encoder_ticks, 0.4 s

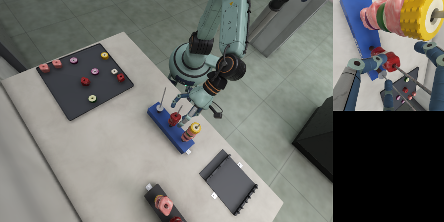R joints -17 -8 109 -40 48 106, 491 24 179, 49 -29 -82, 26 -85 46, 70, tips 0 -12 147, 50 29 147, -52 30 147. Torso joints 63. Base. Camera 773 -45 743, -44 0 -90, -32 93 16
1854,1961,3285,1593,2593,3257,70,0,-12,147,50,29,147,-52,30,147,63,0,0,2048

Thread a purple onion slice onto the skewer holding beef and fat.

1791,1880,3184,1653,2785,3173,71,0,-11,147,50,29,147,-52,30,147,63,0,0,2048
